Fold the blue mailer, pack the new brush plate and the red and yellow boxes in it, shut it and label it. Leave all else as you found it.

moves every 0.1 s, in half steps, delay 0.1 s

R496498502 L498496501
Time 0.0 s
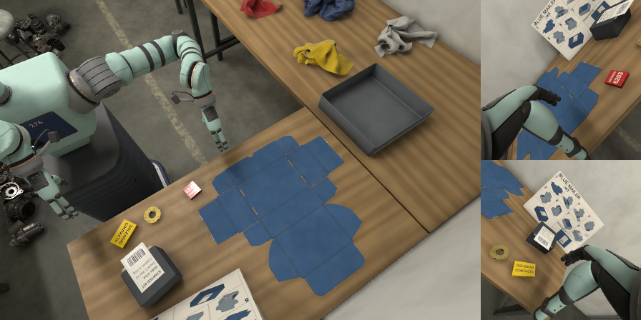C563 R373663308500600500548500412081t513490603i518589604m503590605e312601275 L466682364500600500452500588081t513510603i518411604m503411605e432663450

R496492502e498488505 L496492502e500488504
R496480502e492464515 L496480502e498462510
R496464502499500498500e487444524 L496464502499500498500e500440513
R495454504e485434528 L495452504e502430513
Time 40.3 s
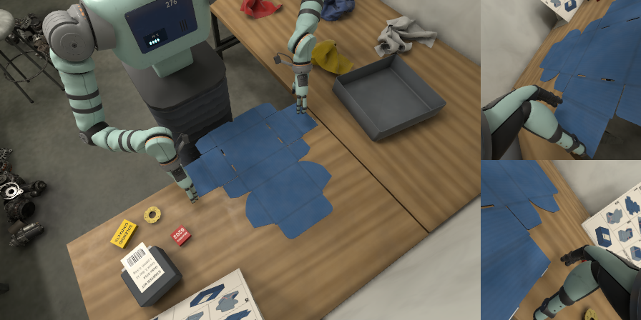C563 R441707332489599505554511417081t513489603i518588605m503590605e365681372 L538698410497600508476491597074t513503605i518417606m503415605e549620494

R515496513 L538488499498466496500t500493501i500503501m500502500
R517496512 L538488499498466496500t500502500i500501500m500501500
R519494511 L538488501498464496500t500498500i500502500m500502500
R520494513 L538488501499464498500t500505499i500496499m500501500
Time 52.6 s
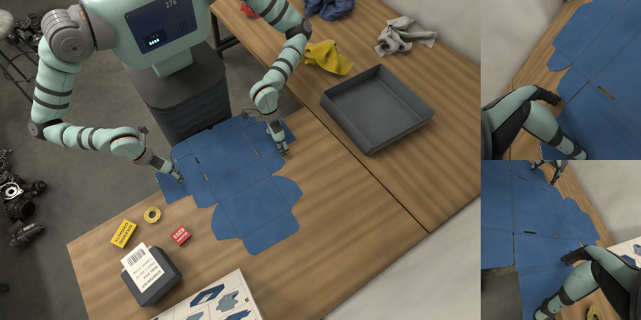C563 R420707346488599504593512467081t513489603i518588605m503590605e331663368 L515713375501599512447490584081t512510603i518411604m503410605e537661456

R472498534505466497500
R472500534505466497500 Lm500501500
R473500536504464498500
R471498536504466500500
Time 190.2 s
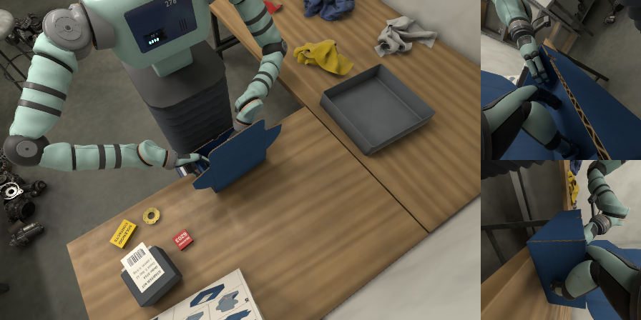C563 R453709343546578457581482555018t512530603i518561605m504561605e358635330 L480714362515596477575504566068t507501604i515420605m503421605e517677453

Rt504515494
Rt505516494i499481495m500491497
Rt505517493i499480494m500490497
hold
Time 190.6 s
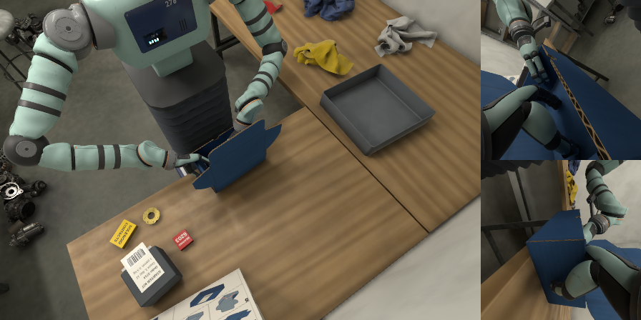C563 R453709343547578457581481555018t512530603i518561605m504561605e358635330 L480714362515596477575504566068t507501604i515420605m503421605e517677453

Rt505519492i499479493m500490496
R498500496500500500500t504515494i499484495m500492497
R506502504495500509500t501505498i499495499m500497499
R513504509488500517500t500499500i500501500m500501500
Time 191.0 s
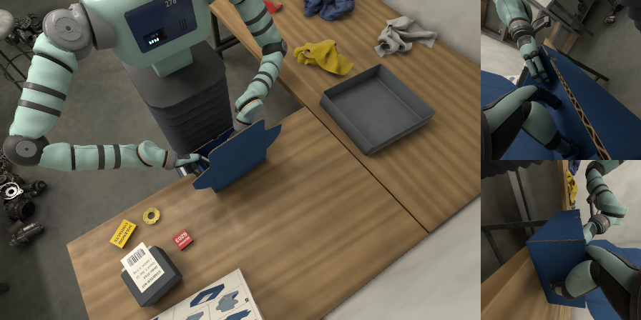C563 R453709343546578456582483555018t512530603i518560605m504560604e361634329 L480714362515596477575504566068t507501604i515420605m503421605e517677453

R512508507488500517500i500502500m500502500
R508512503492500515500t502502500i500498500m500500501
Rt504518494i499487497m500494499
Rt506530487i499478494m500489497
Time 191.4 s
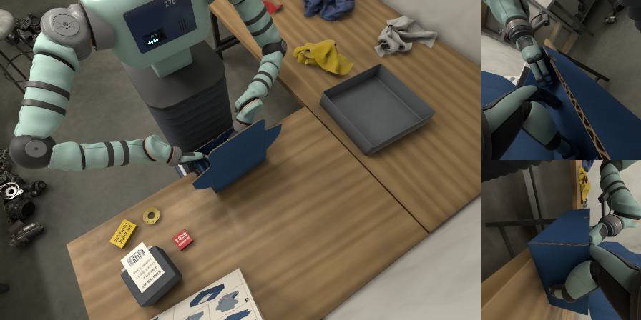C563 R454711344537579450583496556024t511524604i518561605m504560605e369629326 L480714362515596477575504566069t506502604i515421605m503421605e517677454

Rt507535482i500477492m500489496
hold
R501498497504500494500
R496494495509500487500t506534482m500493498
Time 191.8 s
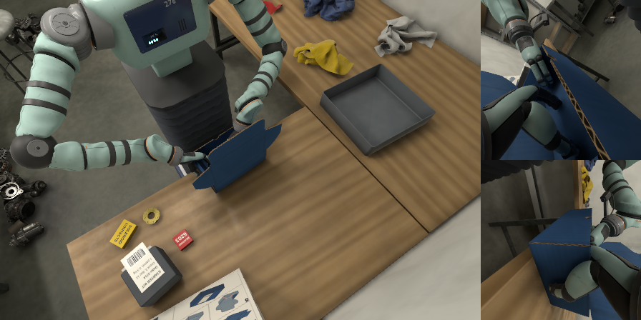C563 R454711344537579451583496555017t512526603i519556604m503555604e368630326 L480714362515596477575504566069t506502604i515421605m503421605e517677454

R496492497510498484500i498482493
R496488497510498484500
R497486499511498481500
R497484499509496482500
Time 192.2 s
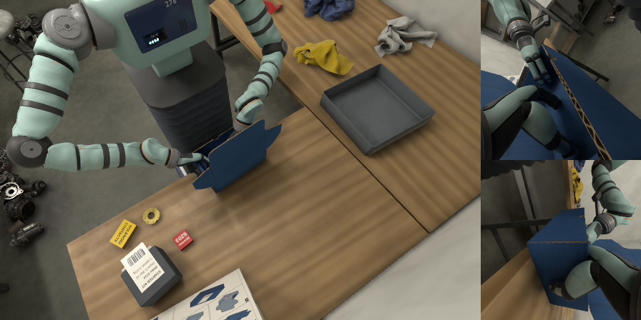C563 R453710343544579456583484554014t513528603i519554604m503555604e359635330 L480714362515596477575504566068t507502604i515420605m503421605e517677454

R498486501505496488500t505534481i498483493m501491497
R501488502t504534481i498482493
R501488502
hold
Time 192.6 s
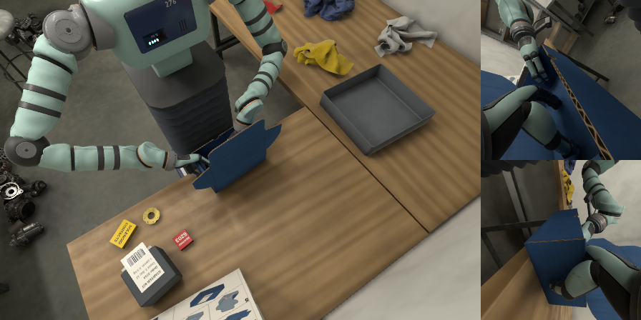C563 R453710343548578459582478553011t513529603i516551604m504553604e356637332 L480714362515596477575504566069t507502604i516421605m503421605e517677454

hold
hold
hold
R504492505496498500500
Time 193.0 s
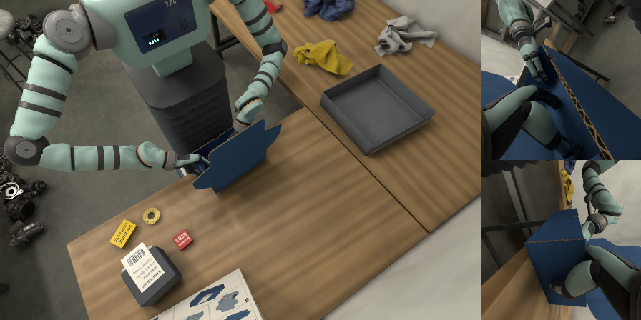C563 R453709343548578459582478553010t513529603i516551603m504553604e356637332 L480714362515596477575504566069t507502604i516420605m503421605e517677454

R508496507491498509500t502525488i501490496m500495498
R511500508488498512500t500509497i501497499m500499499
R513504509488498512500t500499500i500501500m500501500e554474478
R511508508489498514500i499502500m500502500e550480484
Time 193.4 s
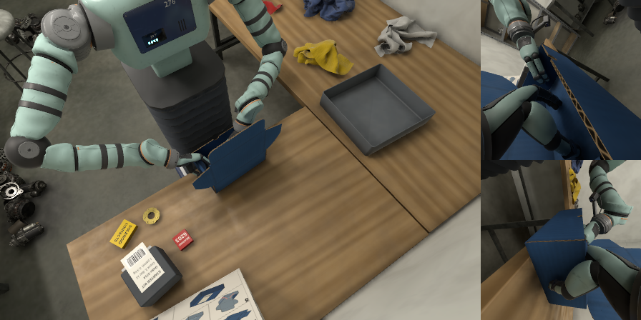C563 R453710344541579454583488555012t513527604i516550603m504552603e366631327 L480714362515596477575504566069t507503603i515422605m503421605e517677454

R509510505490498512500t500502500i502506502m500501502e538488490
R505508502494500505500t501502500i502506502m500498502e521498497
Rt501503500e506504499
R504504500500500500500m500495500
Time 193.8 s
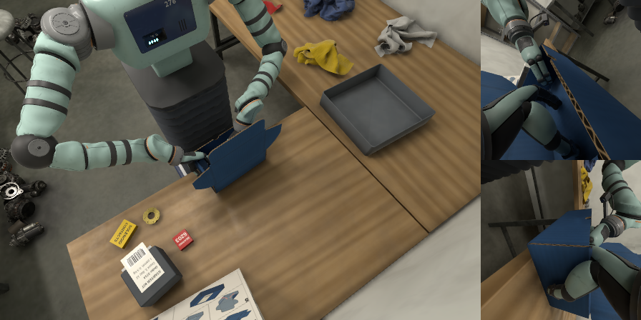C563 R454711344536579451583497556019t511522605i517556605m504552605e371629325 L480714362515596477575504566069t506502604i515421605m503421605e517677454

Rm500495500
Rm500495500
Rm500495500
Rm499498499
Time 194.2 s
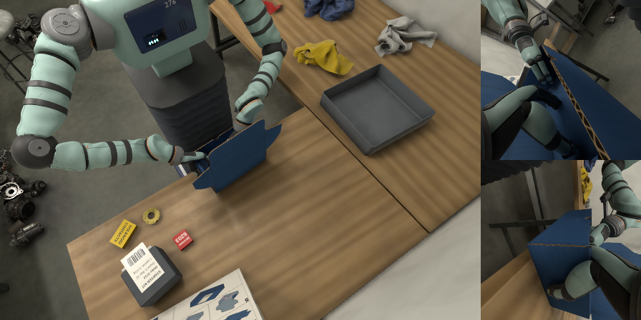C563 R454711345536579451583496556018t511522605i518557605m504547606e371628325 L480714362515596477575504566069t506502604i515421605m503421605e517677454

Rt503518495i500491498m500496497
Rt504531488i499483494m500492495
R504502498t506539480i499478490m501488493
R501498497503500492500i499485493
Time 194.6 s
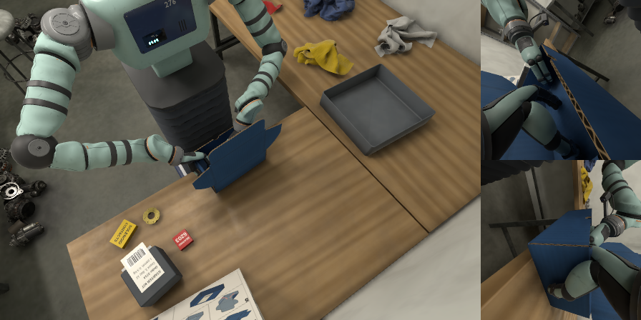C563 R454711344536580451583497556010t511525605i517547602m504547605e371628325 L480714362515596477575504566069t506502604i515421605m503421605e517677454

R498494496506500486500t506537481m500486493
R496492497509500482500i501490496
R496488497510498480500t505536481m498489494
R497486499513496476500t505537480i501494497m497491495
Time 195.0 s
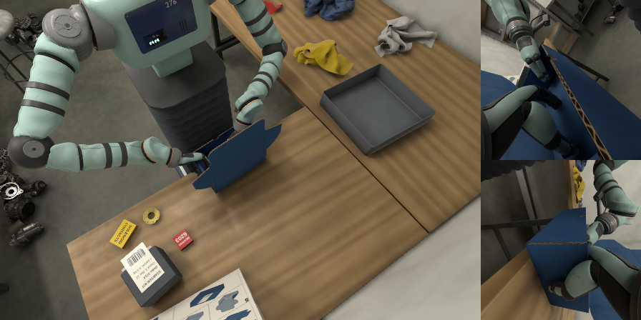C563 R454710344542579456583486554004t513527604i518542602m508544604e363633328 L480714362515596477575504566068t507502604i515420605m503421605e517677453

R498484501513496476500
R498486501507496483500
R500488500t504536481m502488493
hold
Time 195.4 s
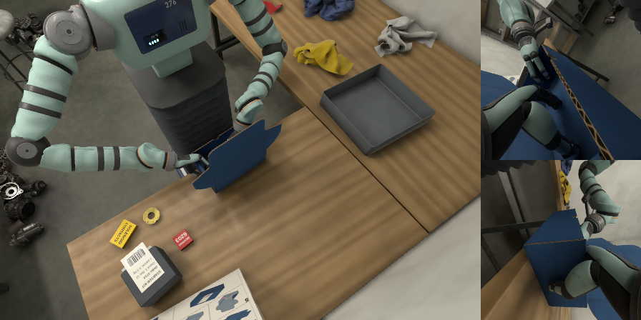C563 R453710344550578461581475553005t513527604i518543602m502545605e355639332 L480714362515596477575504566068t507502604i516420605m503421605e517677453

R501488502499498494500
Rt502535481
Rt501532484i498494497m496489494
R502488504495496503500t500527488i498498499m496491495
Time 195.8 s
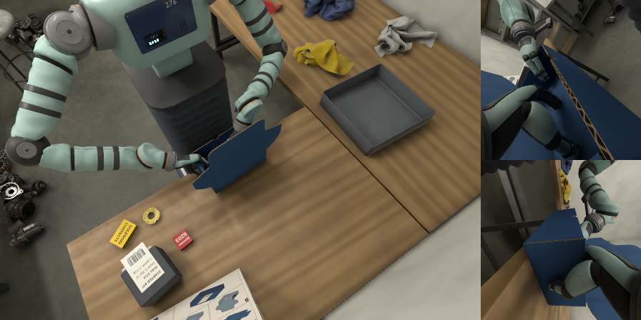C563 R453709343550577460581475553005t513527604i518544602m506545605e355639333 L480714362515596477575504566068t507502604i516420605m503421605e517677453

R504488503488496512500t500523491i499500500m498491495
R505488502486498516500t500519493i500501500m502491495
R505492502486500516500t499516494i500501500m502491495
R503500501489500514500t498514495i500501500
